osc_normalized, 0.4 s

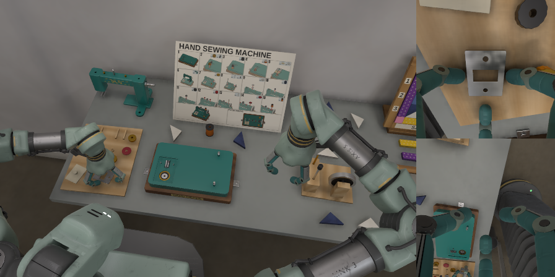R 411 -328 290, 0 0 -100, -94 34 0, 41, tips 0 -29 147, 25 15 146, -25 15 146. L 450 230 14, 0 1 -100, 94 33 0, 57, tips 0 36 138, 32 -18 138, -32 -19 138. Base. Camera -35 -185 1047, 56 8 -83, 15 -99 1

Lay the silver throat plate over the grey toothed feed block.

[-0.001, -0.002, 0.000, 0.000, 0.000, 0.000, 0.41, 0.000, 0.000, 0.000, 0.000, 0.000, 0.000, 0.000, 0.000, 0.000, -0.003, 0.000, -0.019, 0.000, 0.000, 0.000, 0.47, 0.000, -0.076, -0.031, -0.071, 0.037, -0.034, 0.069, 0.041, -0.034, 0.000, 0.000, 0.000]
